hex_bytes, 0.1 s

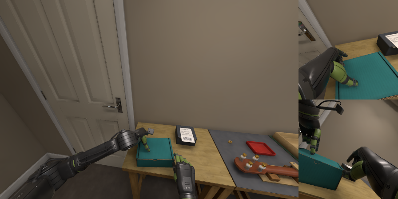R 126 494 289, -3 47 88, 13 -87 47, 17, tips 15 25 124, 16 69 125, 7 43 74, -10 40 66, -22 39 59. L -10 499 403, 41 90 11, 10 8 -99, 63, tips 16 6 124, 15 -100 126, 6 -44 74, -10 -41 66, -22 -39 59. Base. Camera 1450, 0 48 88, 100 0 0

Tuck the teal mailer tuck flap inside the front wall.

7418598D377E79D81FD2B80080080080080080080080080080080080080080080080B7D47A280087A7BE5EA800800800800800800800800800800800800800800800800800800
